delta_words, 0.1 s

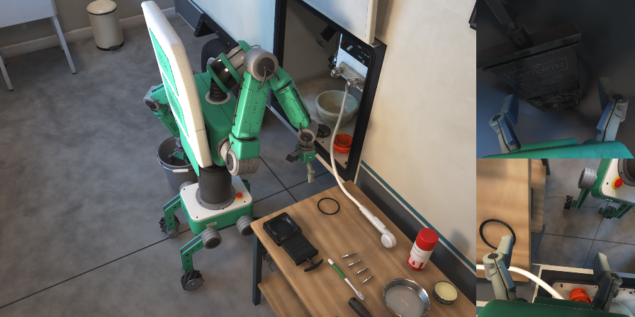R 253 1325 1310, 0 100 0, -39 0 92, 116. L -372 1914 1928, -11 98 -18, -85 0 53, 116. Base. Camera 2037, -1 69 72, 100 1 0

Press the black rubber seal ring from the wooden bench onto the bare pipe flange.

R right 0 tipaway 0 L right 0 tipaway 0 B500500500
